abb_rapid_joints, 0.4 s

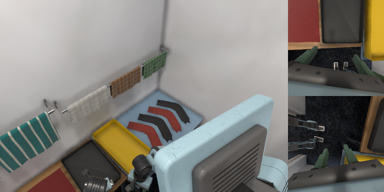R joints 70 11 -64 102 61 -102 145, 393 26 114, -8 18 -98, 93 37 -1, 48. L joints 68 33 -48 110 50 -102 42, 509 176 164, 28 -7 -96, -21 -98 0, 110. Torso joints 463. Base. Camera 156 241 1099, 51 -50 -70, -69 -73 2
T_ROB_R: MoveAbsJ [70.3,10.8,-63.5,101.7,60.8,-102.4,145.0], vmax, fine, tool0;
T_ROB_R: g_MoveTo 47.8;
T_ROB_L: MoveAbsJ [68.4,33.4,-47.6,110.2,49.9,-102.3,41.6], vmax, fine, tool0;
T_ROB_L: g_MoveTo 110.0;
Set_torso [463.3];
Set_base [0.0,0.0,0.0];

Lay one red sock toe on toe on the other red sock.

T_ROB_R: MoveAbsJ [70.3,10.9,-63.5,101.7,60.9,-102.3,144.9], vmax, fine, tool0;
T_ROB_L: MoveAbsJ [68.5,33.3,-47.7,110.0,49.8,-102.3,41.6], vmax, fine, tool0;
Set_base [3.3,-1.5,-1.8];
